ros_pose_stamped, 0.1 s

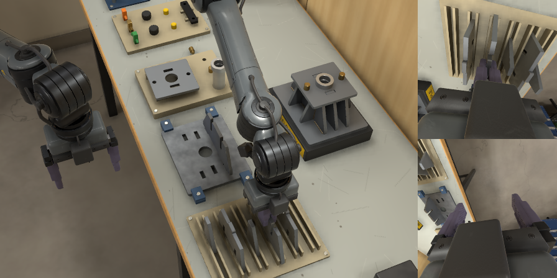R 355 -102 246, 0 0 -100, 0 -100 0, 94. L 471 217 67, 0 0 -100, 0 -100 0, 8. Base. Camera 990 -113 1070, -59 23 -78, 37 93 -1
right_pose: {position: {x: 0.3555, y: -0.1025, z: 0.2460}, orientation: {x: 1.000, y: 0.000, z: 0.000, w: 0.000}}
right_gripper: {position: 0.0940}
left_pose: {position: {x: 0.4705, y: 0.2169, z: 0.0667}, orientation: {x: -1.000, y: 0.001, z: -0.001, w: 0.001}}
left_gripper: {position: 0.0076}
base: {forward: 0.0000, left: 0.0000, turn_left: 0.000}

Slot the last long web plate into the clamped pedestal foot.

right_pose: {position: {x: 0.3555, y: -0.1023, z: 0.2461}, orientation: {x: 1.000, y: 0.000, z: 0.000, w: 0.000}}
left_pose: {position: {x: 0.4706, y: 0.2168, z: 0.0962}, orientation: {x: -1.000, y: 0.001, z: -0.002, w: 0.001}}
left_gripper: {position: 0.0000}
